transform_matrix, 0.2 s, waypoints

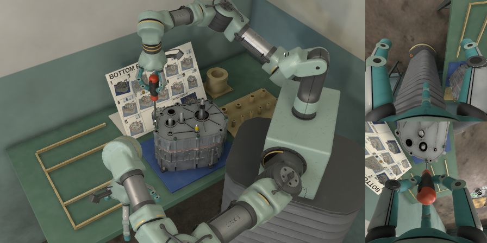R 522 -69 385, 0 0 -100, -4 100 0, 27, tips 0 -20 146, 19 11 146, -20 11 146. L 409 369 312, 0 0 -100, 98 -19 0, 142, tips 0 82 146, 71 -41 147, -71 -41 147. Base. Camera 53 927 1295, 24 -67 -70, -94 -35 0
right matrix: -0.999 -0.037 0.004 0.522 -0.037 0.999 -0.002 -0.069 -0.004 -0.002 -1.000 0.385; gripper: 0.027; thumb: 0.000 -0.020 0.146; index: 0.019 0.011 0.146; middle: -0.020 0.011 0.146
left matrix: 0.192 0.981 0.003 0.409 0.981 -0.192 -0.005 0.369 -0.004 0.004 -1.000 0.312; gripper: 0.142; thumb: 0.000 0.082 0.146; index: 0.071 -0.041 0.147; middle: -0.071 -0.041 0.147
base: 0.000 0.000 0.000

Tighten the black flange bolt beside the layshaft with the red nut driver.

right matrix: -0.999 -0.038 0.005 0.523 -0.038 0.999 -0.001 -0.069 -0.005 -0.001 -1.000 0.388; gripper: 0.012; thumb: -0.001 -0.015 0.144; index: 0.003 0.008 0.140; middle: -0.002 0.005 0.137
left matrix: 0.192 0.981 0.004 0.409 0.981 -0.192 -0.004 0.369 -0.004 0.004 -1.000 0.312; thumb: 0.000 0.082 0.147
